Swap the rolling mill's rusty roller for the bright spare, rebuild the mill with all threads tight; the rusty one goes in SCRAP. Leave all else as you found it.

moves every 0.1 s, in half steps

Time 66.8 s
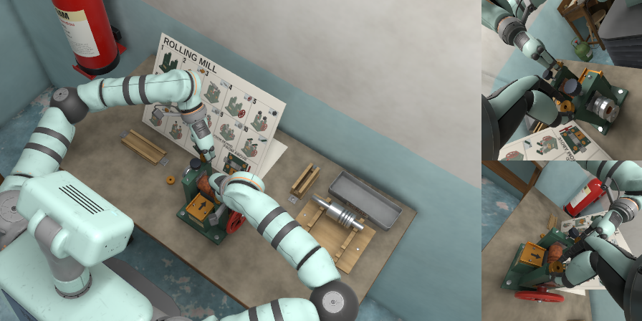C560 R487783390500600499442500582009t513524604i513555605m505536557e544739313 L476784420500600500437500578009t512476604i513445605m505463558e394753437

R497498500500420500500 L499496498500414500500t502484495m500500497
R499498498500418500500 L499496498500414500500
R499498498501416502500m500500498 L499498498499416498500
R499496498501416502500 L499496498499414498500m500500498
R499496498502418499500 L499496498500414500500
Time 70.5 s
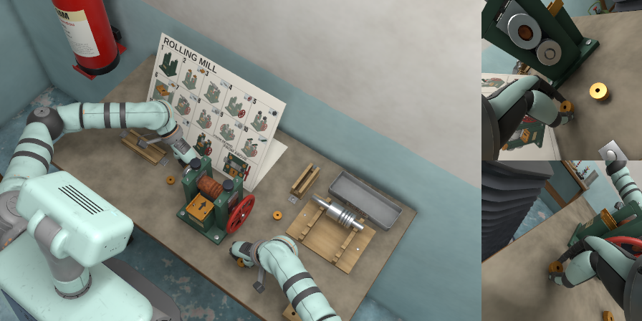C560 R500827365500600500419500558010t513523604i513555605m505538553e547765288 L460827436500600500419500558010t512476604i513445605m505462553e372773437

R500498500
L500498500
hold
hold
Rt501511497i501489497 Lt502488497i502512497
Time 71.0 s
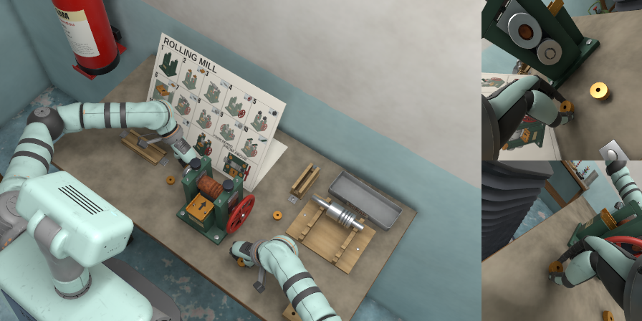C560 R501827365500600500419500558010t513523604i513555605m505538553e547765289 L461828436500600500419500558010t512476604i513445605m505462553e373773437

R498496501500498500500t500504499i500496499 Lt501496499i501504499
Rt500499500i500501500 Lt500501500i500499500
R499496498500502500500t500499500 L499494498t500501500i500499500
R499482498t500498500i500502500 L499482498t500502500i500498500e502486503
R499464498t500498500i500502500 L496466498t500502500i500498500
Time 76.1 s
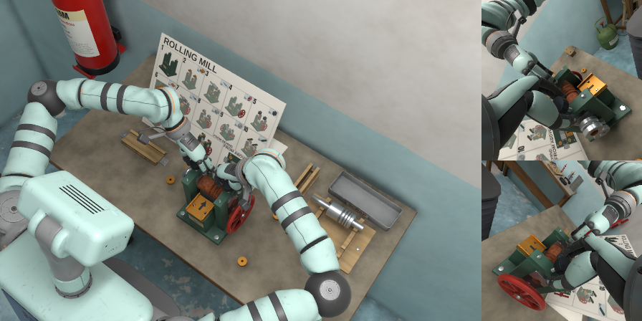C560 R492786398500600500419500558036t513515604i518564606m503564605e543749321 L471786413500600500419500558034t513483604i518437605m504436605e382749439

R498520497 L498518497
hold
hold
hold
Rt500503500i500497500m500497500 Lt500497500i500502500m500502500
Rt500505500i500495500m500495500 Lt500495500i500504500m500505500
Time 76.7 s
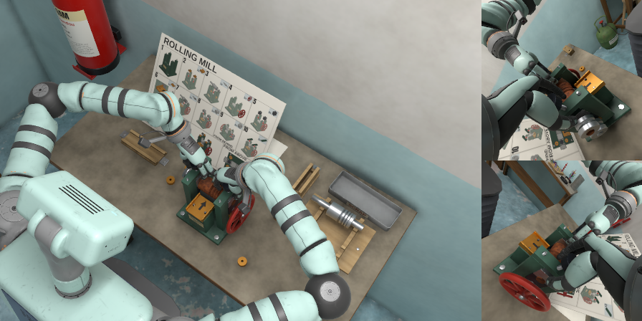C560 R492789398500600500419500558036t513515604i518564605m503564605e543751321 L471789413500600500419500558036t513485604i518436605m504437605e382750439

Rt500505500i500495500m500495500 L499498498i500504500
Rt500504500i500495500m500495500 Lt500496500i500504500m500505500
Rt500504500i500495500m500495500 Lt500497500i500504500m500505500
Ri500495500m500495500 Lt500497500i500504500m500505500
Rt500504500i500495500m500494500 Lt500497500i500504500m500505500
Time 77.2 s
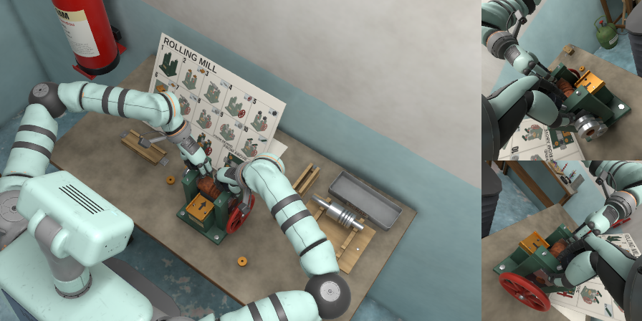C560 R492789398500600500419500558022t513521604i518556605m504556606e543751321 L471789413500600500419500558023t513479604i518442605m504444605e382750439

Rt500504500i500495500m500494500 Lt500497500i500504500m500505500
Rt499500500i500499500m500499500 Lt500496500i500504500m499500500
Rt500506498i500496498m500498498 Lt500501500i500504500
Rt501513496i499492497m500496497 Lt500499500i501500500m500502499
Rt502516495i499490496m500495497 Lt500493499i500503499m500505499
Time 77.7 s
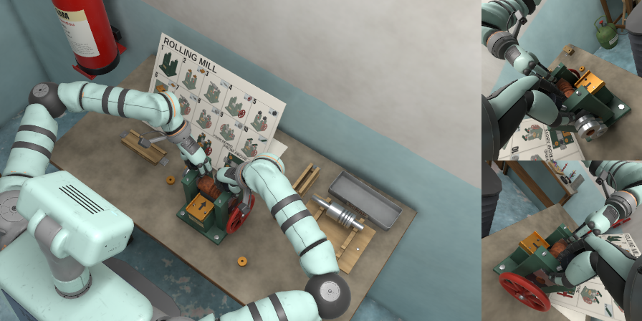C560 R492789398500600500419500558017t513523604i518553605m503554605e543751321 L471789413500600500419500558020t513479605i518446605m503446605e382750439

Rm500495498 Lt501486496i500507497m501506498
Rt501515496i500490497m500494498 Lt501483495i499510497m500506498
R499492498 L497494500i499509497
R499476498 L499476498t501484495i499509497m500507497
R499456498 L499456498
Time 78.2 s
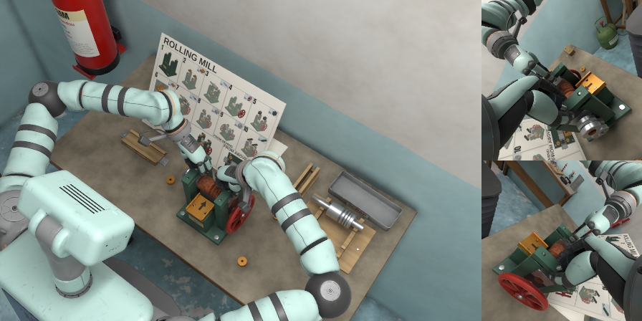C560 R492786398500600500419500558017t513524604i518553605m503553605e543750321 L471786413500600500419500558017t513476604i517447605m503446605e382749439

R499440496 L496440498
R501440492 L492440499
R510468483 L481464501
R520500473e508498474 L467498506
R532532459e516514454 L449532512
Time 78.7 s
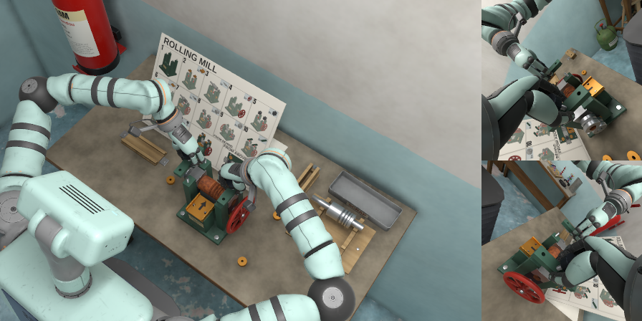C560 R496779394500600500419500558017t513523604i518553605m503553605e544744317 L466779414500600500419500558017t513476604i517447605m503447605e378745438

R543554447 L435552515
R547564439 L426562517
R550568436 L420566519
R552570435 L418568520
R550570436 L422570519e427520481
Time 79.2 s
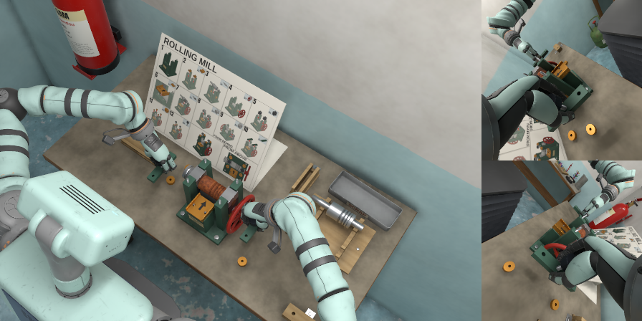C560 R510799377500600500419500558017t513523604i518553605m503553605e548753297 L445799420501600500419500558017t513476604i517447605m503447605e356753436

R548572440 L430576516e441520481
R544578445 L441584513e455528483
R534584458 L458588511e475536489
R520584473 L475586506e491542494
R508568487 L488568501e502536499
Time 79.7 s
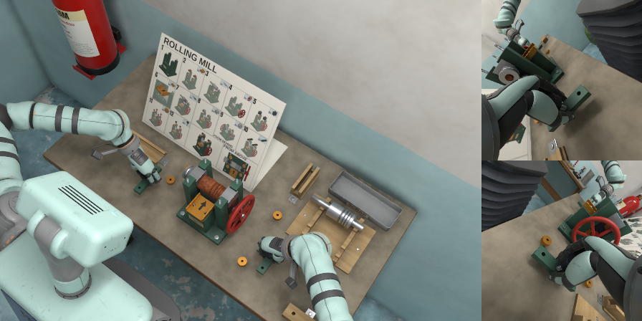C560 R519823366500600500419500558017t513523604i518553605m503553605e547760284 L433823423500600500419500558017t513476604i517447605m503447605e345761432

R500546497 L497544500e508526501
R499522498 L499520498e507512503
hold
R498496497
hold
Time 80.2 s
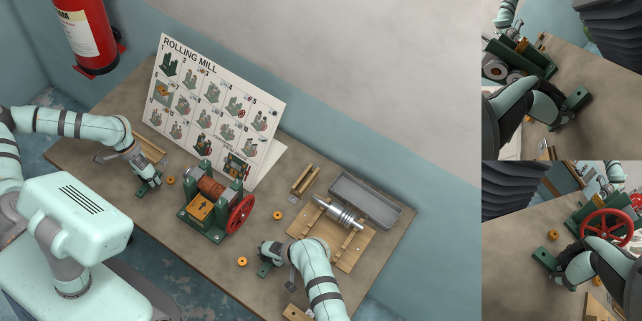C560 R519827366500600500419500558017t513523604i518553605m503553605e547764285 L433827423500600500419500558017t513476604i517447605m503447605e345764432

R499498498t501511497i499492498m501496499 L499498498t501488496i500507498m500505498
Rt500504499i500497499m500499499 Lt500496499i500502499m500502499
R499498498500498500500t500499500i500501500m500501500 Lt500501500i500499500m500499500
Rt500499500i500501500 Lt500501500i500499500m500499500
R499498498500500500500t500498500i500502500m500502500 Lt500502500i500498500m500498500
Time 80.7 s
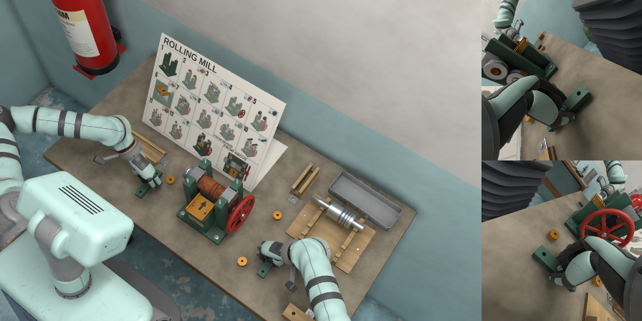C560 R519827366500600500418500558020t513521604i518555605m503555605e547764285 L433828423500600500419500558021t513478604i517445605m503445605e345764432

Rt500498500i500502500m500503500 Lt500502500i500498500m500497500
R499496498t500494500i500507500m500507500 L500494500t500506500i500494500m500493500
R499492498t500493500i500508500m500508500 L499478498t500510500i500489500m500488500
R499490498t500495500i500507500 L499454498t500513500i500485500m500485500
R499486498 L499426498
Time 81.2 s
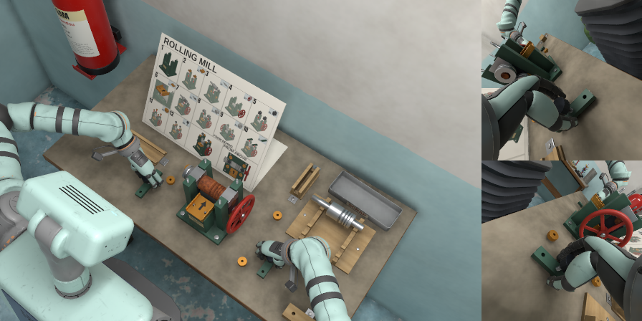C560 R519826366500600500418500558035t512515604i518563605m503563605e547764285 L433821423500600500419500558045t513489604i517432605m503431605e345762432

R499484498 L500406497m501494500
R497480500500502500500 L505400496500492500500
R497478500 L512406496500482500500
R499476498500500500500 L523432494499468498500
R500472497 L530456493499456498500
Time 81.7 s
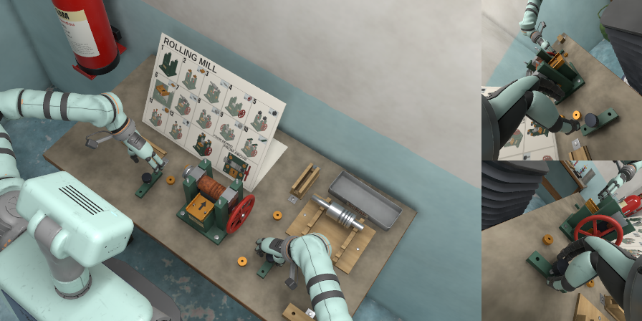C560 R519821366500600500419500558036t512515604i518564605m503564605e547761284 L437798422500600500409500542053t513493604i517428605m504428605e344750431

R499470498 L536472491500450500500
R497468500 L540480491500444500500
R499464498 L540482491499442498500
R499462498 L540480491499442498500
R499462498 L540480491500442500500
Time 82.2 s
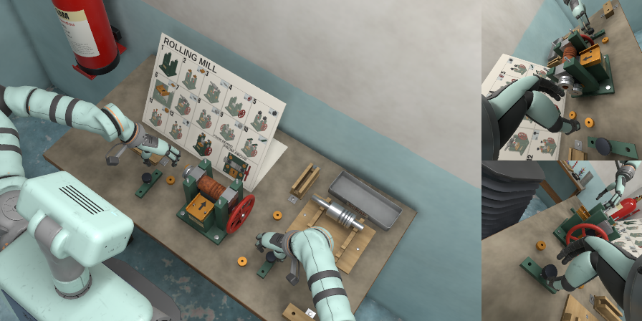C560 R519812366500600500419500558036t512515604i518564605m503564605e547757283 L448793420499600500401499490053t513493604i517428605m504428605e351746434

R499462498 L542482489500442500500
R500464500 L542482489499440498500
R499466498 L540482491500440497500
R499470498 L539482489502442499500
R499474498 L539482489500444500500
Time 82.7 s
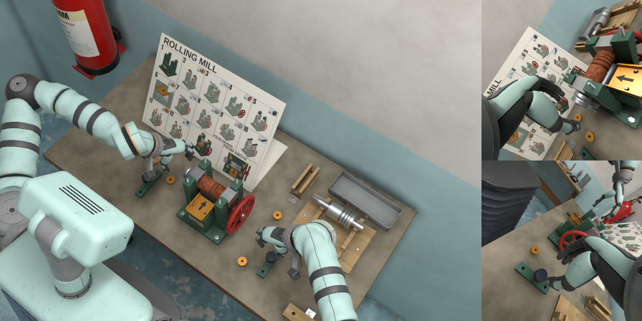C560 R519804366500600500419500558036t512515604i518564605m503564605e547753282 L460789418500600500421500439053t513493604i517428605m504428605e372741437

R499476498 L533488491499450498500
R497478500e500486503 L525500494499460498500
R497480500 L516526495500472500500
R497484500 L508548497502484499500
R497488500 L500550497
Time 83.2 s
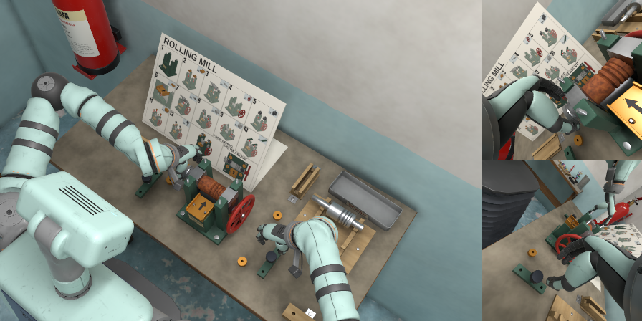C560 R519799366500600500419500558036t512515604i518564605m503564605e546750282 L466796417500600500441500419053t513493604i517428605m504428605e388738436

R497488500 L499540498500498500500
L497522500
hold
hold
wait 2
Lt500496500i500504500m500503500
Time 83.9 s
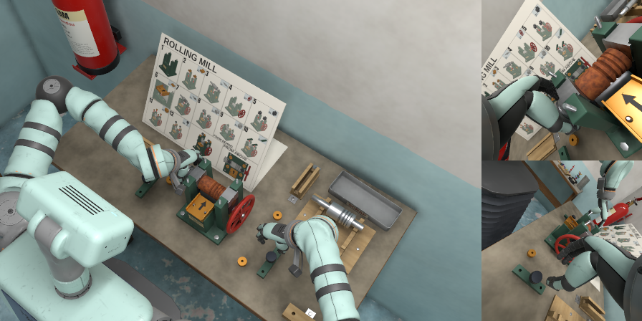C560 R519798366500600500419500558036t512515604i518564605m503564605e546749282 L466800417500600500442500419053t513493604i517428605m504428605e389742437

Lt500494500i500506500m500505500
Lm500505500
Lt500495500i500505500m500505500
Lt500496500i500504500m500505500
Lt500496500i500504500m500505500
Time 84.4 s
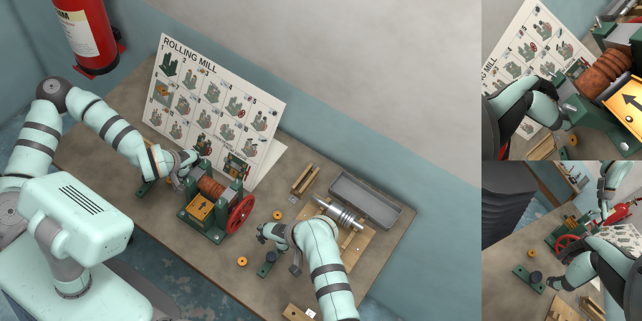C560 R519798366500600500419500558036t512515604i518564605m503564605e546749282 L466800417500600500442500419039t513487604i517435605m504435605e389742437

Lt500501500i501500500m500505500
Lt500495499i500503500m500502499
Lt501481496i500511498m500505498
Lt502469491i499519496m500509497
L494498499t503467490i499520495m500511497
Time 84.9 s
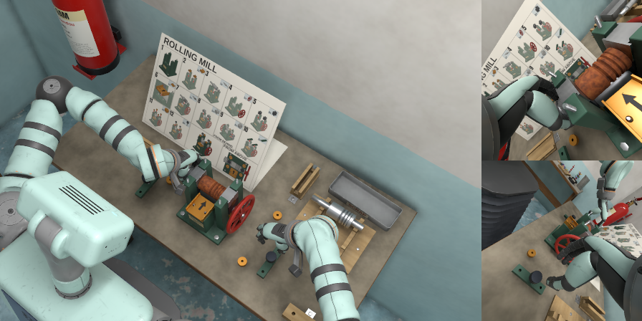C560 R519798366500600500419500558036t512515604i518564605m503564605e546749282 L466800417500600500442500419035t513484604i517437605m504437605e389742437

L483496510t503467489i499522494m500513496
L463496524
L445504543
L431514558
L425522567
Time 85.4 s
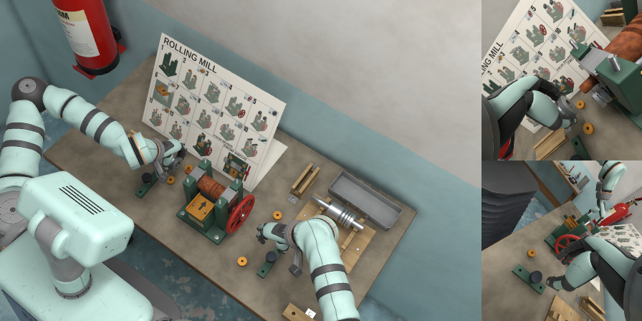C560 R519798366500600500419500558036t512515604i518564605m503564605e546749282 L453803428500600500441500419034t513484604i516438605m503437605e374744438

L425526570
L426530571
L427530570
L427530570e425498475
L431530568e442496475
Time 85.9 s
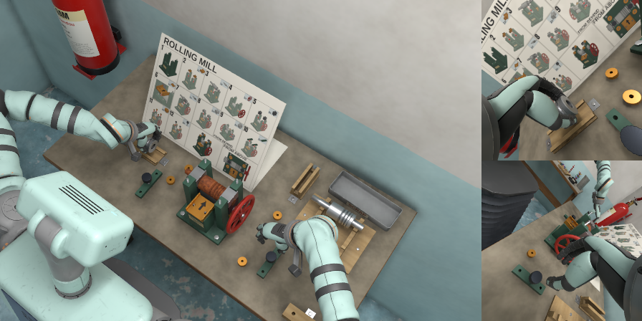C560 R519798366500600500419500558036t512515604i518564605m503564605e546750282 L433813448500600500441500419034t513484604i516438605m503437605e349747433

L444536553
L463544534
L482548516
L495536504
L499518498
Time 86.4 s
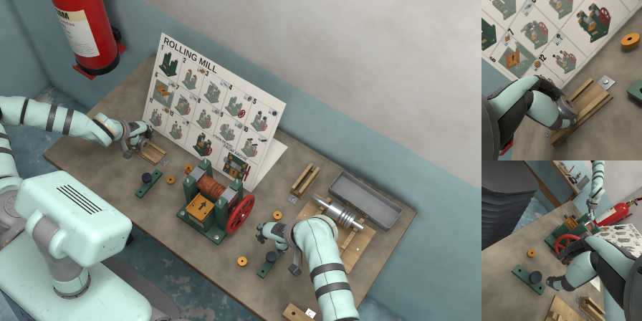C560 R519798366500600500419500558036t512515604i518564605m503564605e546749282 L426824455500600500442500419034t513484604i516438605m503437605e343750431

hold
Lt502468489
hold
L499498498t501475493i501517496m500509498
R499490498 Lt500491498i500506499m500503499
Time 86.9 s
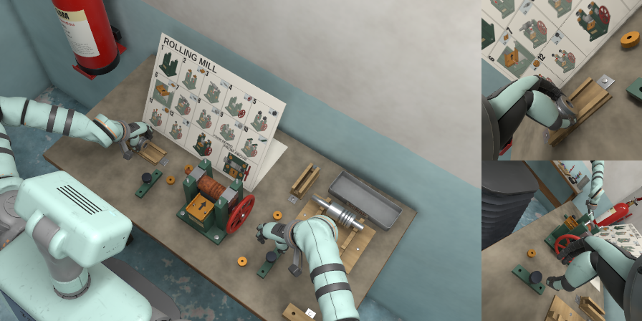C560 R519798366500600500419500558036t512515604i518564605m503564605e546749282 L426824455500600500442500419034t513484604i517437605m503437605e343751431

R499482498 Lt500501500i500499500m500499500
R497476500 Li499499500m500499500
R496472501 Lt501501500i499498500m500499500
R494470505 Lt501502500i500498500m500498500
R490472510 L499494498t500506500i500495500m500495500
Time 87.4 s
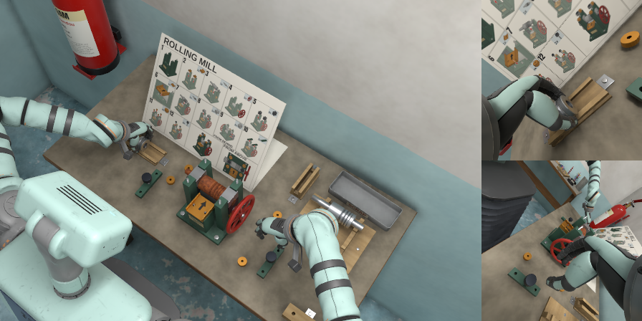C560 R518792367500600500419500558036t512515604i518564605m503564605e546747283 L426824455500600500442500419040t513487604i516434605m503434605e343751431

R485478516 L499474498t500505500i501496500m500495500
R478484521 L500450497t500502500m500498500
R471486528 L502424496500502500500i501501500m500501500
R467486534 L506402491500508500500t500499500i501501500
R465488537 L519404479500522500500
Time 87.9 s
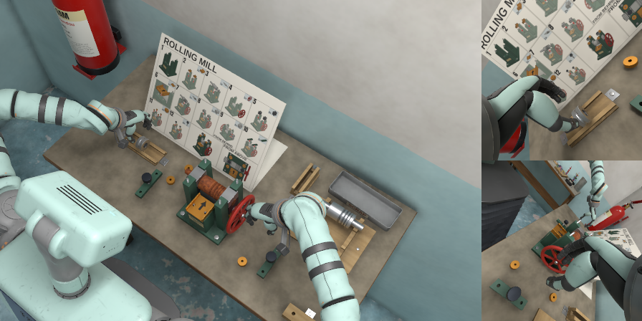C560 R511788375500600499419500558036t512515604i518564605m503564605e547747291 L427806453500600500438500422046t513490604i518432605m503432605e340744428

R462488540 L536418464500536500500
R463486541 L549440452500548500500
R463486541 L557460446500558500500
R462488540 L559468445499560498500
R462486540 L559470442497560500500
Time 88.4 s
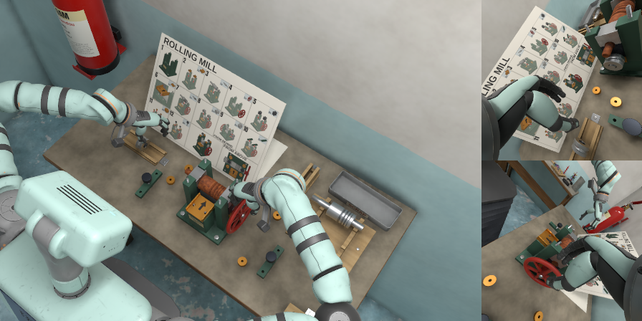C560 R501785387500600499419500558036t512515604i518564605m503564605e546748306 L442793440500600500408500461045t513490604i518432605m503432605e345740430

R465486537e496502532 L559470442500560500500e550498521
R467488534e490496547 L559470442500560500500e555498522
R472490530 L559470442499560498500
R476494525 L559470442499560498500
R481500519 L558470443500560500500
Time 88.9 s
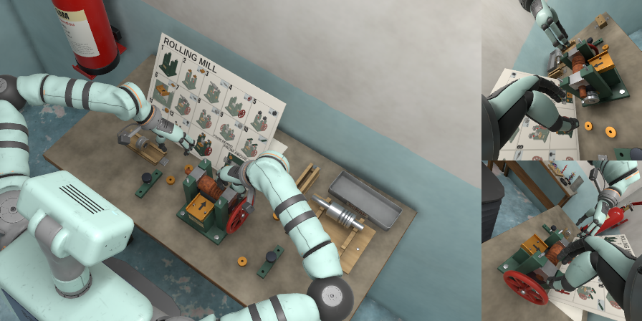C560 R494783396500600499419500558036t512515604i518564605m503564605e544747318 L458785425500600500402500518045t513490604i518432605m503432605e361740436

R487510512 L556470442500560500500
R490518507 L553476447499554498500
R494524502 L543490457499544498500
R497526500 L529518469500530500500
R499526498 L516542481500518500500
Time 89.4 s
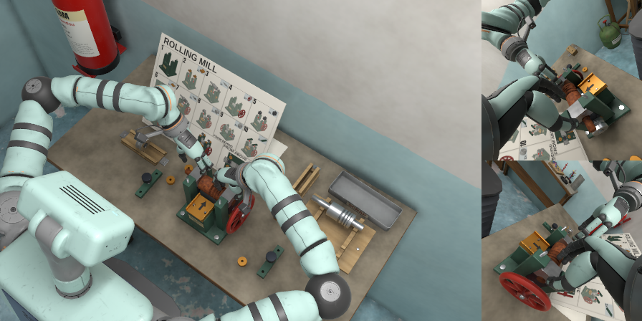C560 R492790398500600500419500558036t512515604i518564605m503564605e543751321 L470785413499600500418500557045t513490604i518432605m503432605e380745438

R499520498 L506550491
R497512500 L500542497
L497522500
hold
hold
hold
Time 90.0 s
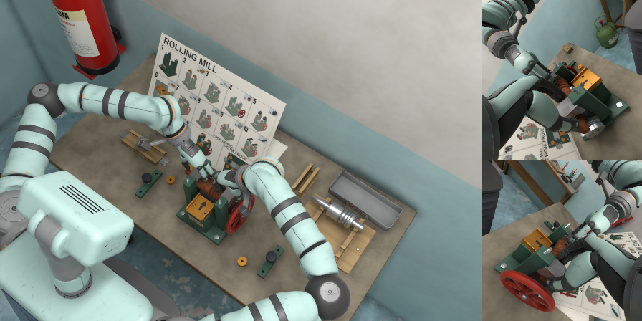C560 R492793398500600500419500558036t512515604i518564605m503564605e543753321 L471793413500600500419500558045t513490604i518432605m503432605e381750439

Rt500505500i500495500m500495500 L499498498t500495500i500505500m500505500
L499498498500502500500
Rt500505500i500495500m500495500 Lt500495500i500505500m500505500
Rt500504500i500495500m500495500 Lt500496500i500505500m500505500
Rt500499500i500495500m500495500 Lt500496500i500505500m500505500
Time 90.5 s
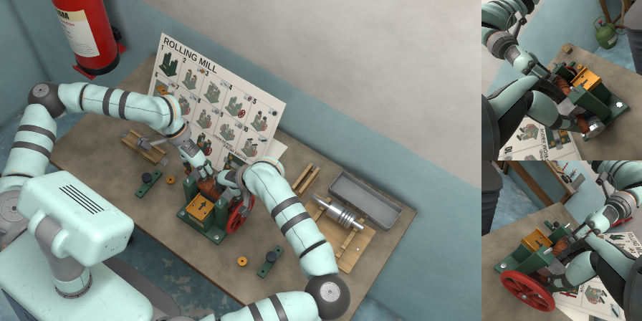C560 R492793398500600500419500558026t513519604i518558606m503558606e543753321 L471793413500600500419500559033t513484604i518438605m503439605e381750439

Ri500497500m501500500 Lt500496500i500505500m500505500
Rt501508499i500496499m500498499 Lt499496500i500505500m500505500
Rt502518496i499491497m500496498 Lt499496500i500501500m501500500
Rt502523493i499487496m500493497 Lt500496500
R498498497i499487496 Li500504499m500503499
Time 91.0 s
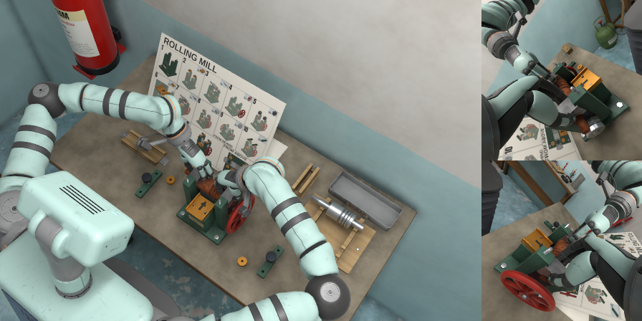C560 R492793398500600500419500558023t513521604i518557605m503557605e543753321 L471793413500600500419500559027t513480605i518441605m504440606e381750439

Rt502521493i499486495m500492497 Lt501489497i499509498m500506498
R499498498 Lt502482494i499515496m500509497
R499488498 L499488498t502480493i499515495m500509497
R499470498 L499468498t502480493i500515495m500509497
R499446498 L499444498t502480494i500515496
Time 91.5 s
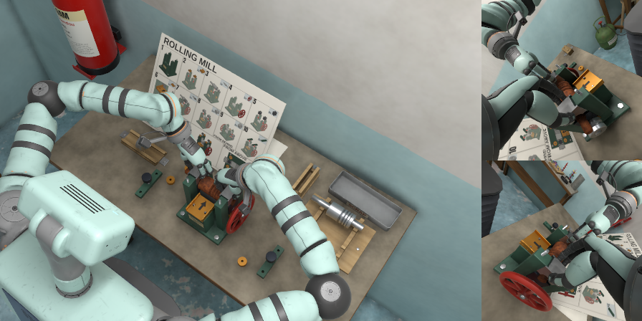C560 R492789398500600499419500558023t513521604i517557605m503557605e543752320 L471789413500600500419500559024t513479604i518443605m503442605e381749439

R498428497 L498426497
R501430494 L489430495i499514496e498458494
R510450490 L477450492e482468496
R524482482 L459478488
R539512472 L437506484
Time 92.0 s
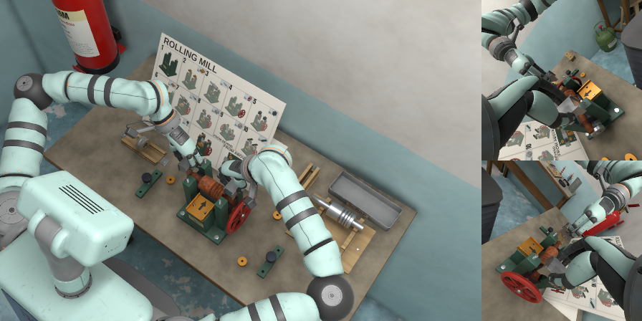C560 R496778395500600500419500558023t513521604i517557605m503557605e543745318 L464777411500600500419500559024t513479604i518443605m503443605e377741438

R552534462 L421528480
R560550457 L416546477
R558564458 L425564478
R549578465t501521494e508536460 L443582482
R535588477e504538475 L463594490
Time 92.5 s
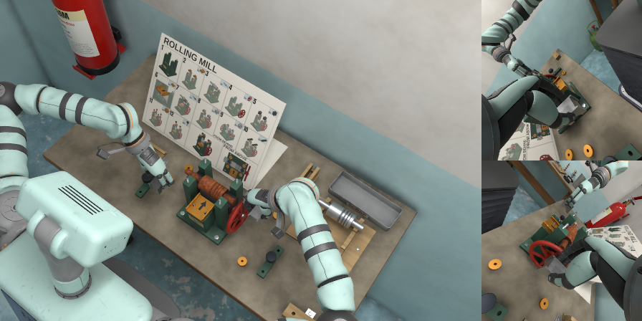C560 R511796385500600500419500558023t513521604i517557605m503557605e547753303 L446795406500600500419500559024t513479604i518443605m503443605e357746436

R522594486e502546486 L481600494
R511596492e499550496 L490600497
R504592495 L496594498
R499574496 L498576497
R496550495 L496554495
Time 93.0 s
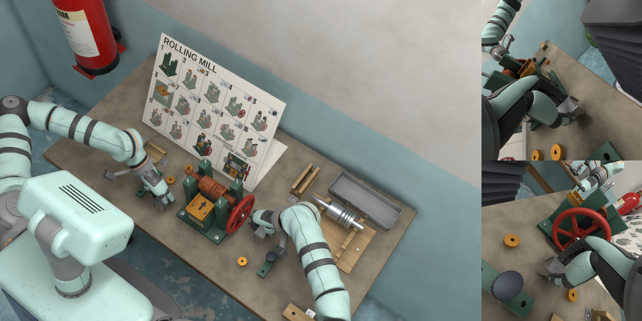C560 R514821384500600499419500558023t512521604i517557605m503557605e547766301 L444821406500600499419500559024t513479604i518443605m503443605e356761436

R498528497 L498530497
L499510498
hold
hold
R499500498t500516495i500490497m501494498 L499498498500498500500t501484496i500511497m500506499
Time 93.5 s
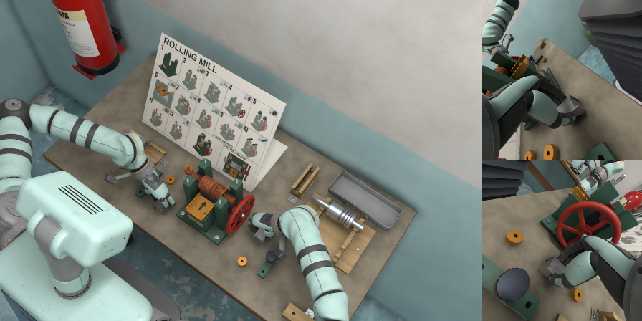C560 R513823384500600500419500558023t512521604i517557605m503557605e546768302 L444824406500600500419500559024t513479604i518443605m503443605e357763436

R499498498500498500500t500506499i500496500m500498500 Lt500494499i500504499m500502500
Rt500499500i500501500m500501500 Lt500501500i500499500m500499500
R499498498500502500500t500499500i500501500m500501500 Lt500501500i500498500
R499498498500500500500t500498500i500502500m500502500 Lt500501500i500498500m500498500
R499496498t500498500i500502500m500502500 Lt500502500i500498500m500497500
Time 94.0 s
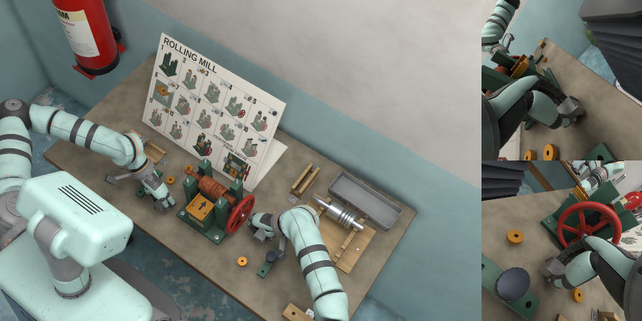C560 R514824384500600499418500558028t512518604i517559605m503559605e546768302 L444824406500600500419500558028t513482605i518441605m503441605e357763436

R499478498t501494500i500506500m500506500 L499494498t500505500i500495500m500495500
R499452498500502500500t501490500i500511500m500511500 L499490498t500504500i500496500
R499422498t501488500i500512500m500512500 L499484498t500502500
R497400500500502500500 L499480498
R492388503500508500500i501504500m501504500 L499478498
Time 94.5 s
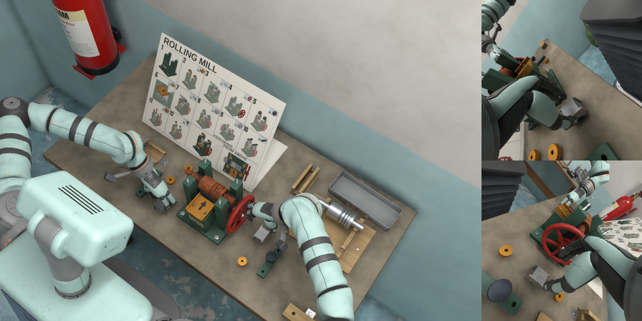C560 R513805384500600500420500560053t513506605i517572605m503572605e547760301 L444821406500600500418500558036t513485605i518437605m503436605e357762436

R486386508500516500500t500499500 L499474498
R476402515500530500500 L497470500502502499500
R467424519500544500500e496446508 L496468501
R462450523500552500500 L492466503500500500500
R458472528500556500500 L489464505
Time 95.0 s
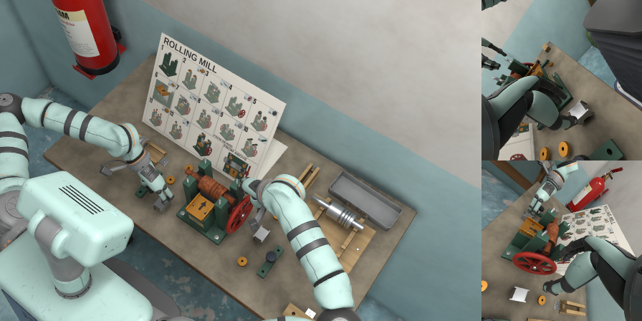C560 R505785389500600499447501585054t513506605i518573605m504573605e547745302 L443813407500600500419500558036t513485605i518437605m503436605e355757436

R457482529501558502500 L484466509
R456484527501560502500 L479470512
R454484526500560500500 L475472513
R456484527502560499500 L473474514
R456486527502560499500 L473476517
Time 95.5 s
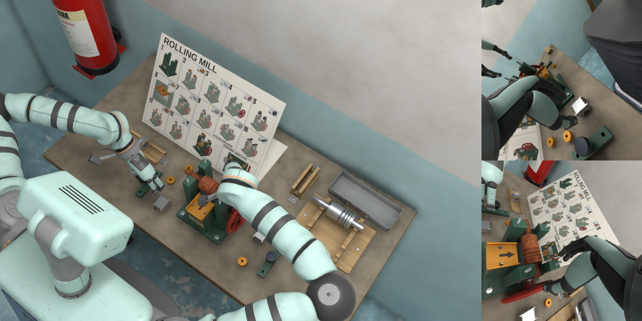C560 R494781397500600500501500600054t513506605i518573605m504573605e542735315 L437805411500600500419500558036t513485605i518437605m503436605e348752433

R457486526501560502500 L476476518
R457488526501558502500 L477478516
R459494525500556500500 L479482512
R464514521502550499500 L481484509
R472538516502540499500 L484484509
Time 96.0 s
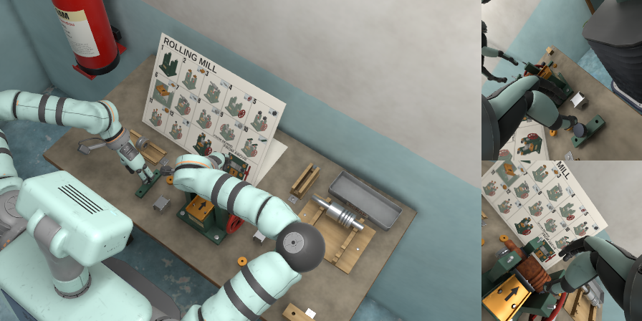C560 R483783405500600500550500587054t513506605i518573605m504573605e528724335 L431801415500600500419500558036t513485605i518437605m503436605e342748430

R481564509501526502500 L487486507
R491580504501514502500 L491488504
R497568500 L494490502
R500546497 L494492502
R499522496
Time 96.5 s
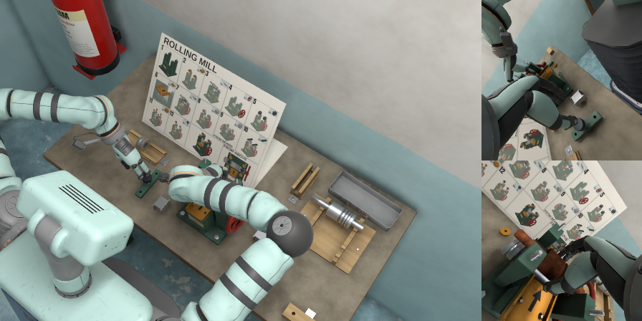C560 R481800406500600500558500581054t513506605i518573605m504573605e524731344 L428799417500600500419500558036t513485605i518437605m503436605e339746428

R499504496
hold
R500498497500502500500
hold
R500496497
hold
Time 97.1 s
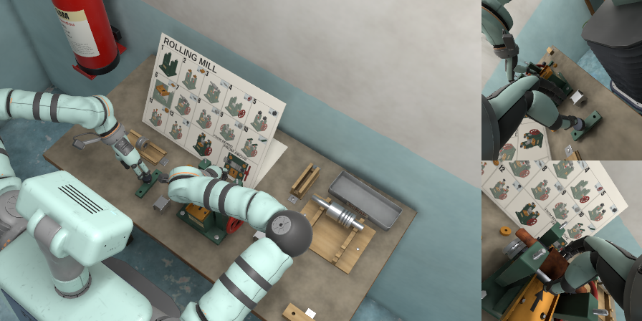C560 R481800406500600500559500581054t513506605i518573605m504573605e524731345 L428799417500600500419500558036t513485605i518437605m503436605e339746428

hold
R502496496 L502496496
hold
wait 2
Rt500505500i500495500m500495500
hold
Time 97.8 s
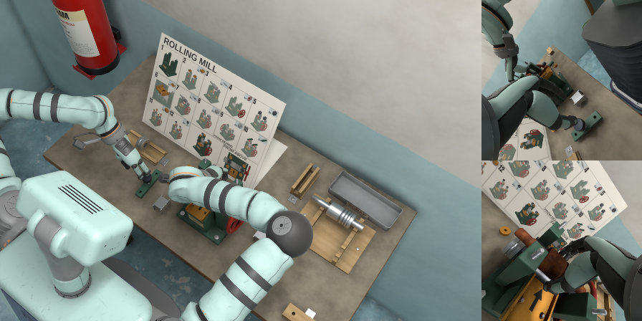C560 R481800406500600500559500581050t513508605i518570605m504571605e524731344 L429798417500600500419500558036t513485605i518437605m503436605e339746428

Ri500495500m500495500
Rt500504500i500495500m500495500
Rt500504500i500495500m500495500
Rt500504500i500495500m500495500
Rt500504500i500495500m500495500
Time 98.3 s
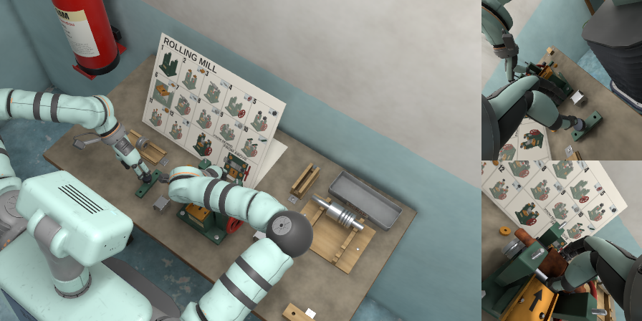C560 R481800406500600500559500581038t513512605i518563606m504564606e524731344 L429798417500600500419500558036t513485605i518437605m503436605e339746428

Rt500508499i500495499m500497499
Rt502526493i499484496m500492497
Rt504541484i499474491m500486495
R499484496t505543481i499471490m500485495
R499464496t505544480i499469488m500482494
R500436497 L499496496
R499404496
